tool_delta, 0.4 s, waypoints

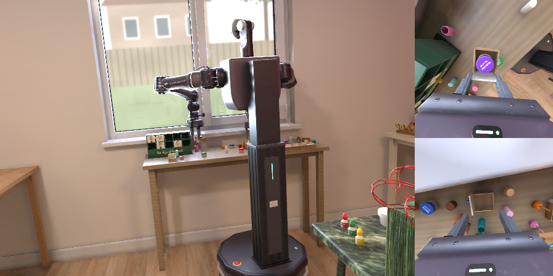R 303 408 2183, 0 100 0, 100 0 5, 71. L -104 348 2008, 0 100 0, 68 0 -73, 51. Base. Camera 481, -1 17 98, 100 7 0

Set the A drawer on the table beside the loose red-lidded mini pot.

R500500500 L470484490500500435492 B500500500
